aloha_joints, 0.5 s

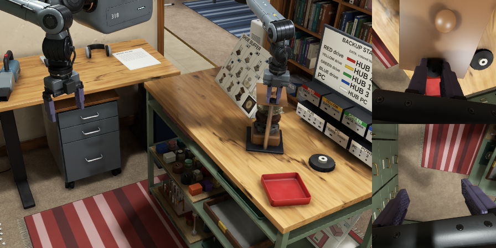R joints 16 109 -21 129 -75 12 125, 300 -463 394, 0 0 -100, 0 100 0, 94. L joints 88 29 -108 61 -73 7 67, 604 281 255, 0 0 -100, 83 56 0, 26. Torso joints 678. Base. Camera 1325 -1101 1099, -54 64 -54, 75 66 3
[1.537, 0.510, -1.877, 1.065, -1.272, 0.130, 1.175, 0.27, 0.275, 1.904, -0.362, 2.260, -1.311, 0.201, 2.180, 1.00, 0.678, 0.000, 0.000, 0.000]

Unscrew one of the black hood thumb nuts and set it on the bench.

[1.526, 0.514, -1.852, 1.062, -1.283, 0.113, 2.329, 0.38, 0.274, 1.902, -0.363, 2.259, -1.310, 0.198, 2.180, 1.00, 0.679, 0.000, 0.000, 0.000]
